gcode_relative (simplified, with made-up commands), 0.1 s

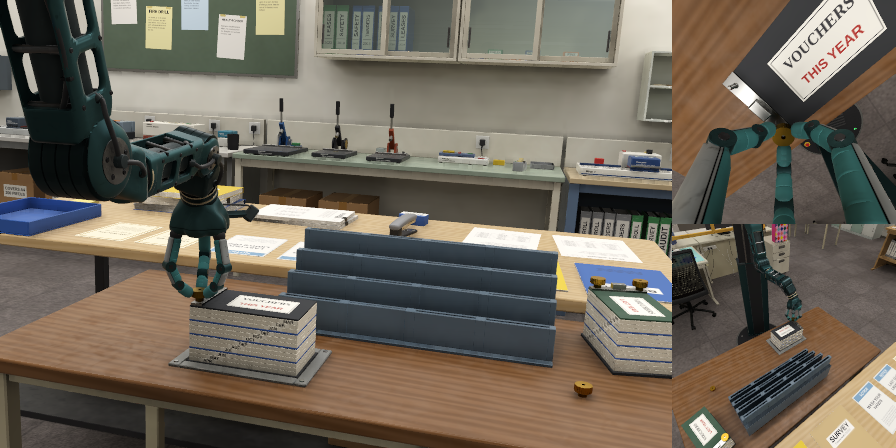R 469 169 130, 0 0 -100, -79 -61 0, 21, tips 0 -20 152, 16 9 152, -16 9 152. Base. Camera -288 -652 461, 80 58 -19, 59 -80 4

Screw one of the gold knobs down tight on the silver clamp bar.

G91 G1 X0.2 Y0.2 Z0.3 A-0.3 B0.1 C-0.4 S23.3
M100 (thumb) 0.0 -1.8 0.2
M100 (index) 0.5 1.3 0.2
M100 (middle) -0.5 1.3 0.3
